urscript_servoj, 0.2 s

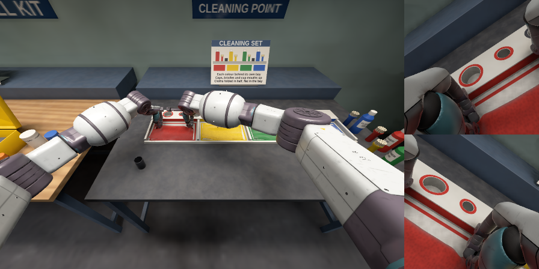R joints 96 14 -89 72 44 -67 68, 869 81 32, -7 0 -100, 100 -1 -7, 0, tips 21 55 150, 31 66 153, 6 67 153. L joints 78 41 -60 82 45 -64 38, 870 267 32, -7 0 -100, -100 0 7, 0, tips 23 -51 151, 30 -70 154, 6 -71 154. Torso joints 471. Base. Head 0 46. Camera 201 0 633, 70 0 -72, 0 -100 0
servoj([1.6822, 0.2501, -1.5492, 1.2615, 0.7681, -1.1650, 1.1827]) # right
rq_move(255) # right
set_thumb([0.021, 0.055, 0.150]) # right
set_index([0.031, 0.066, 0.153]) # right
set_middle([0.006, 0.067, 0.153]) # right
servoj([1.3696, 0.7231, -1.0420, 1.4298, 0.7773, -1.1094, 0.6554]) # left
rq_move(255) # left
set_thumb([0.023, -0.051, 0.151]) # left
set_index([0.030, -0.070, 0.154]) # left
set_middle([0.006, -0.071, 0.154]) # left
set_torso([0.471])
set_base([0.000, 0.000, 0.0000])
set_head([-0.0008, 0.7987])

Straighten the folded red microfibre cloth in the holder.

servoj([1.6856, 0.2495, -1.5631, 1.2595, 0.7444, -1.1512, 1.2091]) # right
set_thumb([0.023, 0.066, 0.146]) # right
set_index([0.029, 0.057, 0.149]) # right
set_middle([0.006, 0.065, 0.152]) # right
servoj([1.3623, 0.7204, -1.0410, 1.4304, 0.7527, -1.0862, 0.6671]) # left
set_thumb([0.024, -0.064, 0.146]) # left
set_index([0.030, -0.059, 0.149]) # left
set_middle([0.006, -0.066, 0.151]) # left
set_base([0.000, 0.000, -0.0001])
set_head([0.0009, 0.7986])
